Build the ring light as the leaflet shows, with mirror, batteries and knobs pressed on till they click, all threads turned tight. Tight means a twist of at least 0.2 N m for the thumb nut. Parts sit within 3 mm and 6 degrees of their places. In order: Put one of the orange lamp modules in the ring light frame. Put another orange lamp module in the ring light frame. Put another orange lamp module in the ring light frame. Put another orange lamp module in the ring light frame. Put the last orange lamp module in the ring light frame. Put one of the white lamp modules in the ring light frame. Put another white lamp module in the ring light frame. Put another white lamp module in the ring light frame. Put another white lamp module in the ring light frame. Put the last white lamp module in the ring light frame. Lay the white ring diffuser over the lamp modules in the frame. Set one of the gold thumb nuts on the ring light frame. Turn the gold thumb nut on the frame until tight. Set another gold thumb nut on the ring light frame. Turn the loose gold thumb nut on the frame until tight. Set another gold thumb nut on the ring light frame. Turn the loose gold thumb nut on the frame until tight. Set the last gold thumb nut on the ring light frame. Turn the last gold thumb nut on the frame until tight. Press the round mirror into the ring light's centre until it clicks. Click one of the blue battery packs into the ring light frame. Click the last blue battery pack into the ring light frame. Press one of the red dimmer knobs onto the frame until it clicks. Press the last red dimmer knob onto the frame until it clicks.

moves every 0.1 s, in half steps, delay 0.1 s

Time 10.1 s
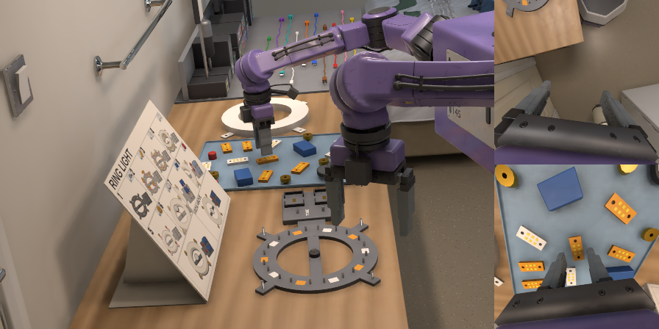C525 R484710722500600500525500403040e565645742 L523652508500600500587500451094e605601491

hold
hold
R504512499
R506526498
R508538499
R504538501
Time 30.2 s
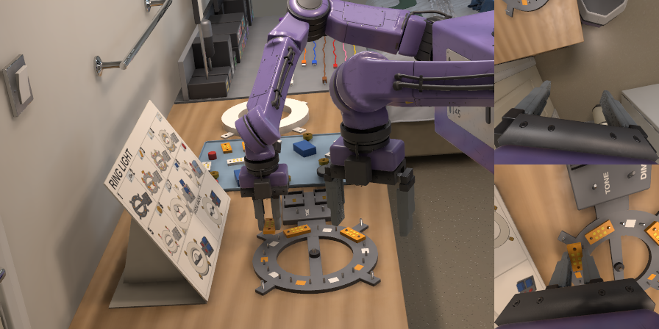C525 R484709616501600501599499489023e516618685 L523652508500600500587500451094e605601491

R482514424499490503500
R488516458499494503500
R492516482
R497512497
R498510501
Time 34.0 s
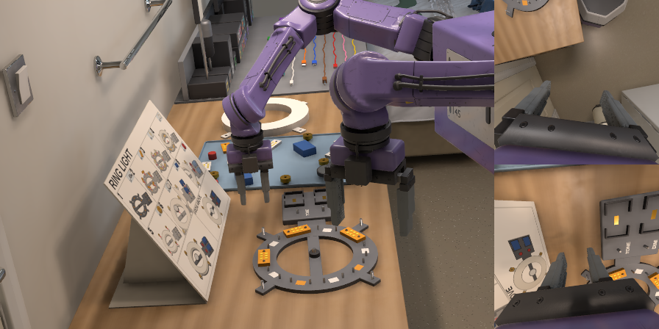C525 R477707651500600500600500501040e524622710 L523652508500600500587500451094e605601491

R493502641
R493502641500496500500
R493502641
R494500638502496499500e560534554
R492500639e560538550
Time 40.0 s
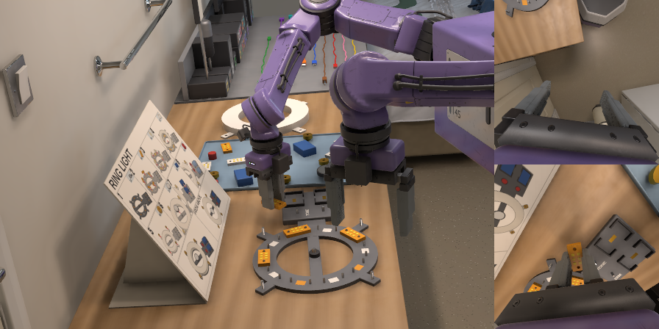C525 R487709641500600501569499572023e524622709 L523652508500600500587500451094e605601491

R520500359498474501500e456502390
R520500359498474501500e463506384
R520498359497474499500e470510381
R520500359498474501500e478516381
R518500360498474501500
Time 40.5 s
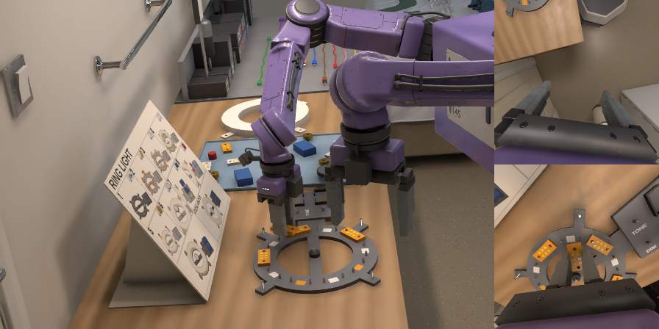C525 R492709611500600501554499584023e515622685 L523652508500600500587500451094e605601491

R518500362498474501500
R516502369498476501500
R515508390498480501500e508526401
R511514417498484501500e508532428
R506516452
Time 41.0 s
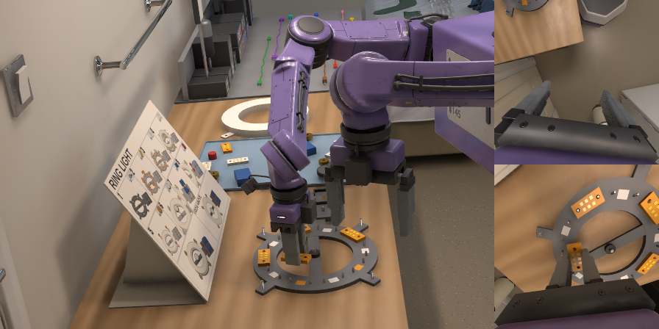C525 R496709583500600501537499593023e514626660 L523652508500600500587500451094e605601491

R500516479
hold
R498508501
R500504500
hold
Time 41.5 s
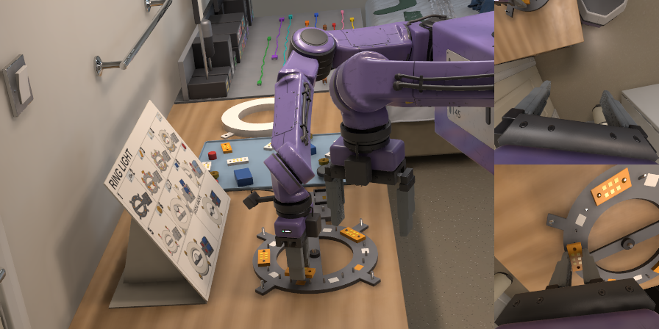C525 R497712577500600500534500594023e515630654 L523652508500600500587500451094e605602491

hold
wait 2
R498504501
R498508501
R498512501
R500514500
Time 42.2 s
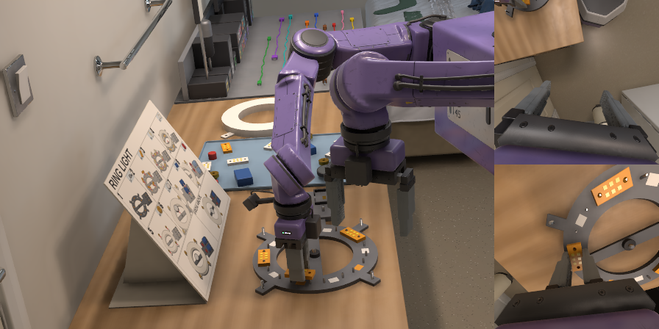C525 R497713577500600500534500594023e515630654 L523652508500600500587500451094e605602491

R500514500
R500514500
R500514500
R500512500
R500508500
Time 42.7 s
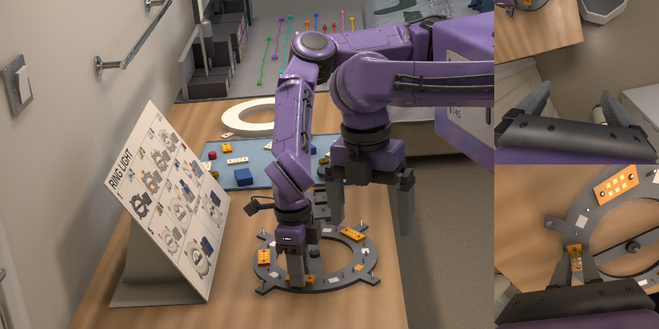C525 R496716577500600500534500594023e515632653 L523652508500600500587500451094e605602491

hold
R501502502
hold
hold
R501502502500500500510
hold
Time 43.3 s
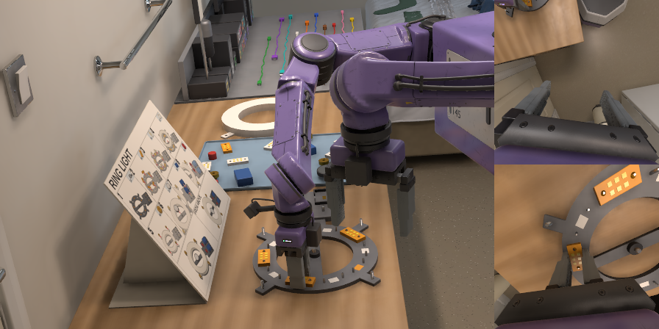C525 R496717577500600500534500594023e515632653 L523652508500600500587500451094e605602491

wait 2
R500498500
R501480502
R499458509500504500500
R491446538500510500500
R483450573500516500500e491460570
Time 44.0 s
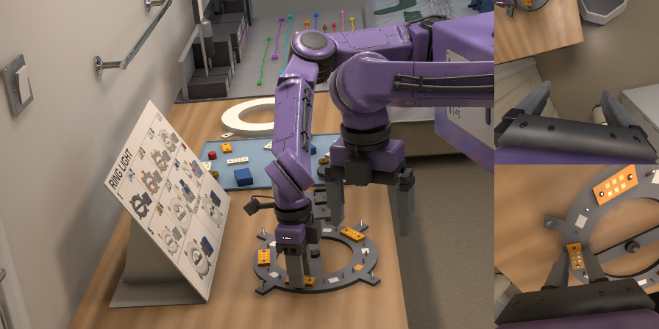C525 R496714577500600500534500594033e515630654 L523652508500600500587500451094e605602491

R477468606500520500500e490468600
R473484624500522500507e494478611
R471496631502524499500e501484613
R471500633501524497500e509486613
R471500633501524497500e517488610
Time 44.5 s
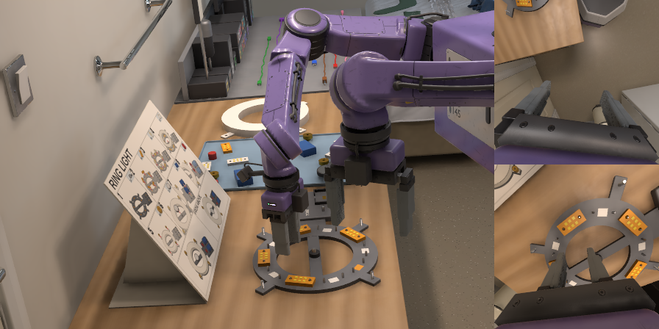C525 R492708598499600499547501588040e513623674 L523652508500600500587500451094e605601491

R471502633502524499500e523494610
R471500633502524499500e528498607
R471500633500522500500e533502603
R471500633500522500500e538506597
R473502633500522500500e542510591
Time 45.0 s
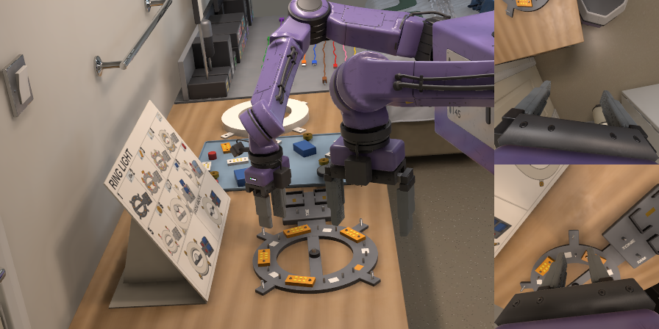C525 R485707626500600500562500579040e518622697 L523652508500600500587500451094e605601491

R471502633502524499500e547512588
R471500633502524499500e549514581
R471500631502524499500e552518576
R471500631502524499500e551514566
R473502631502524499500e551520561
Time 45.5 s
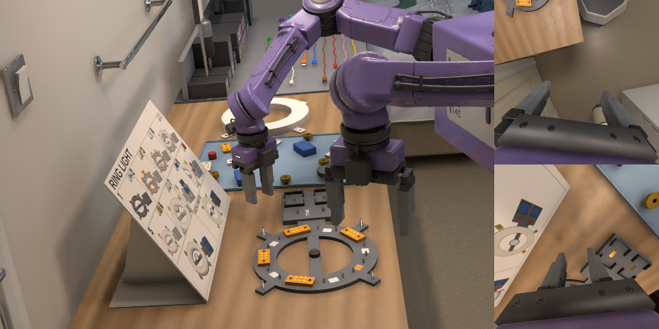C525 R479707654500600499574501567040e528625717 L523652508500600500587500451094e605601491

R471500631500522500500
R473500631500522500500
R471500633500522500500
R473500631502524499500
R471500631502524499500
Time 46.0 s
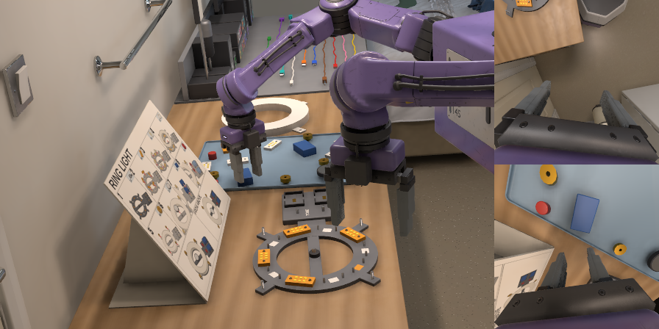C525 R472708685500600499585500552040e541629730 L523652508500600500587500451094e605601491

R473500631502524499500
R471500631502524499500
R473500631501522502500
R471500631501522502500
R473500631501522502500
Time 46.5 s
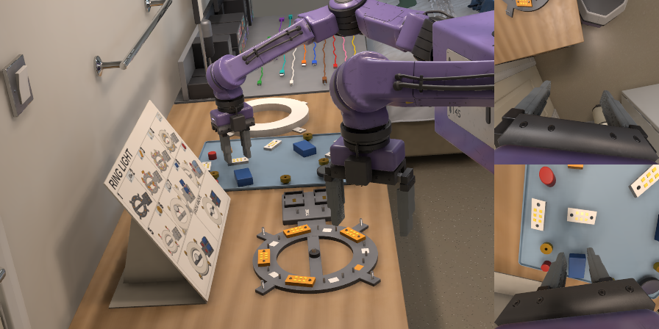C525 R466708713500600499593500536040e545632733 L523652508500600500587500451094e605601491

R470500629502524499500e484508490
R472500627502524499500
R474502620502522499500
R478504600501518502500
R482508575501514502500
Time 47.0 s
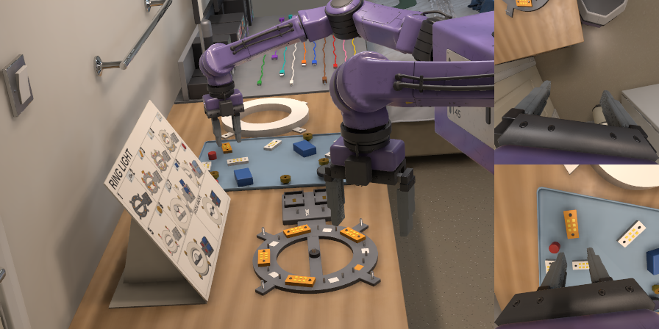C525 R461708738501600499598499522040e542633731 L523652508500600500587500451094e605602491

R489510544
R493512519
R497510505
R499508498
hold
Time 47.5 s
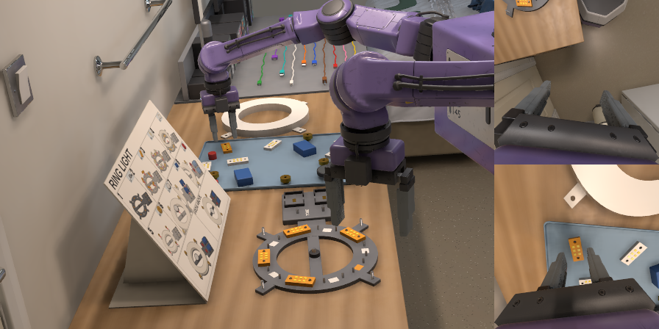C525 R458710748500600499599500515040e537634727 L523652508500600500587500451094e605601491

hold
R500500500
hold
R500500500
R500502500
R501514502
R501528502
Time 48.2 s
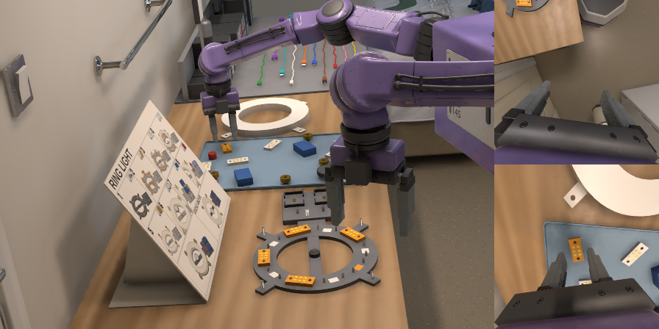C525 R458711748500600500599500516040e537634727 L523652508500600500587500451094e605601491

R501538502
R501538502
R501526502
hold
hold
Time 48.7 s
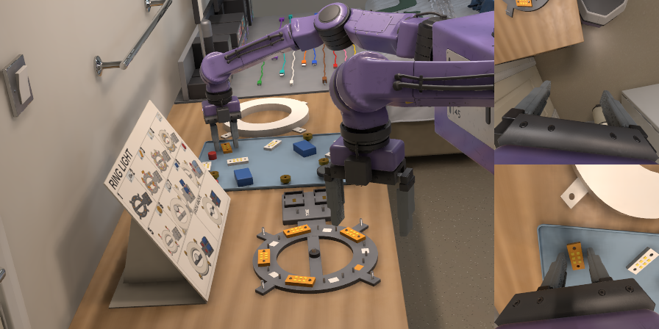C525 R458717748500600500599500516040e535637726 L523652508500600500587500451094e605601491

R500500500502500499477
hold
hold
hold
R500496500
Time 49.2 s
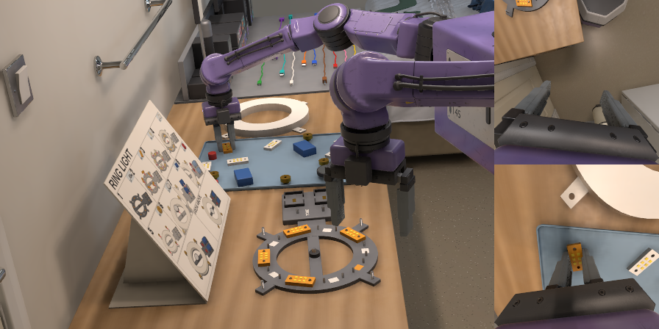C525 R458718748500600500599500516023e535637726 L523652508500600500587500451094e605601491

R499478498500500500493
R504458492500502500504
R515448462498508501500
R532454429500512500500
R543470398500516500500e563492547
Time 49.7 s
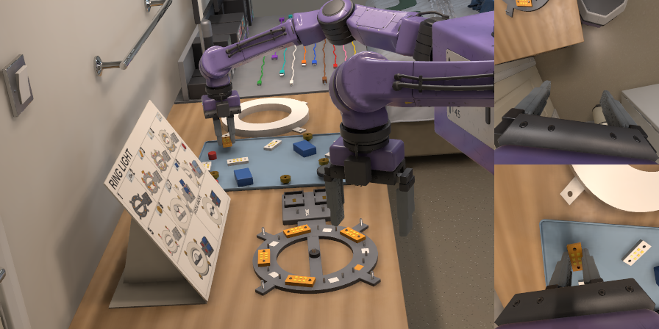C525 R459711745500600500599500513023e538634728 L523652508500600500587500451094e605601491

R548486382500516500500
R550496375497518499500
R549500373497518499500
R552500374499518498500
R554500373499518498500
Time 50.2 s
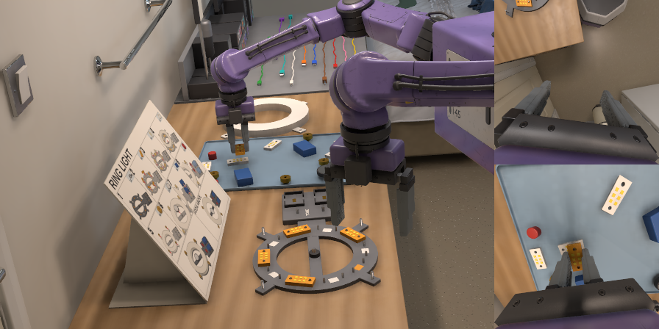C525 R471709717499600501600501499023e550634736 L523652508500600500587500451094e605602491

R554500373499518498500
R553500371497518499500
R551500372497516499500
R551502372497516499500
R552502374499518498500e466484479
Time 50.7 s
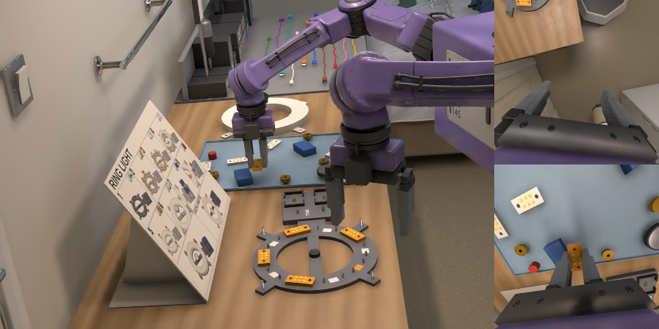C525 R481708693500600500599500488023e550633736 L523652508500600500587500451094e605602491

R552502374499518498500
R554500373499518498500
R552500374498518501500
R552500374498518501500
R552500374498518501500
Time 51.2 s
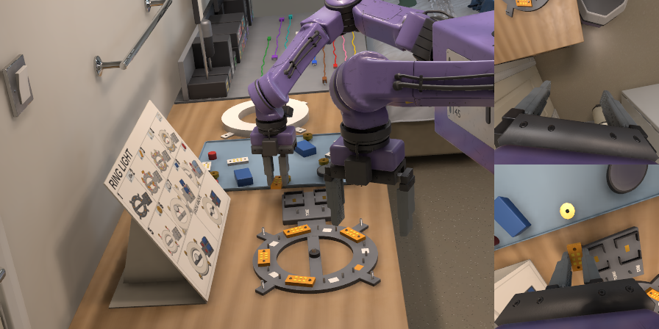C525 R492709666500600501597501475023e542628730 L523652508500600500587500451094e605601491

R551500372499516498500e432466427
R551500372499516498500e434466418
R553502371499518498500e435470408
R553500371498518501500e440468398
R553500371497518499500e444474392
